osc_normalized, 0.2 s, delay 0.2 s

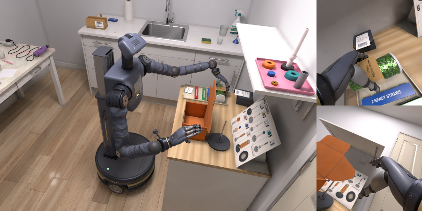R 533 -290 234, 80 49 -34, 29 18 94, 96, tips 15 -12 123, 21 106 124, 4 106 125, -13 107 122, -28 104 102. L 682 435 69, 2 -28 -96, -100 -9 0, 96, tips 15 9 124, 21 -103 125, 4 -104 125, -13 -104 122, -28 -102 103. Base. Camera 509 -1111 1079, -17 75 -64, 96 26 6

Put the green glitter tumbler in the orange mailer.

[0.000, 0.000, 0.000, 0.000, 0.000, 0.000, -1.00, 0.000, 0.000, 0.000, 0.000, 0.000, 0.000, 0.000, 0.000, 0.000, 0.000, 0.000, 0.000, 0.000, 0.000, 0.000, 0.000, 0.000, 0.000, 0.000, 0.000, 0.000, -0.75, 0.000, -0.060, -0.002, 0.000, 0.056, -0.002, 0.000, 0.047, 0.000, 0.000, 0.050, 0.000, 0.000, 0.025, 0.013, 0.000, 0.000, 0.000]
